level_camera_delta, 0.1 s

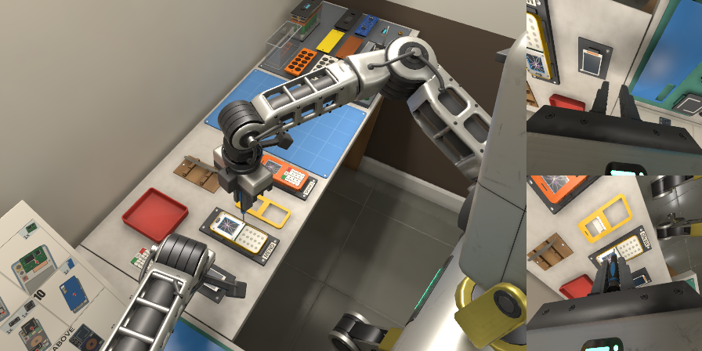R -20 648 438, 0 100 0, 67 0 -74, 16. L -117 698 272, -11 98 18, -47 11 -88, 20. Base. Camera 759, 2 79 61, 100 -3 0

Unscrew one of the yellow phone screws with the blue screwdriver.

R499504499500500500484 L500500500 B500500500
